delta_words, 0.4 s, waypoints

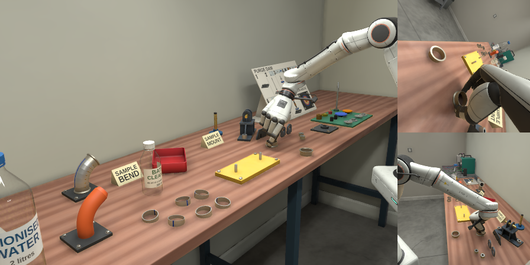R 300 502 1474, -28 95 14, -43 0 -90, 24, tips 21 35 176, 22 98 178, 9 64 89, -14 61 80, -31 60 73. Base. Camera 525, -1 29 96, 100 4 0

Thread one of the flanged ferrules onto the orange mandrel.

R down 1 tipaway 0 close 1t500499500i500500500m500500500r499500500l501499500 B500500500
